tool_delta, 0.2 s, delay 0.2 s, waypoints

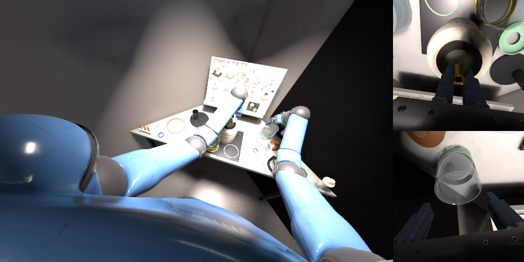R 511 681 511, 7 91 42, -99 0 15, 94. L 206 628 506, 4 99 13, -95 0 32, 20. Base. Camera 1625, 0 83 55, 100 0 0

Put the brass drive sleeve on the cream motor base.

R499501500 L501500511501499500481 B500501500
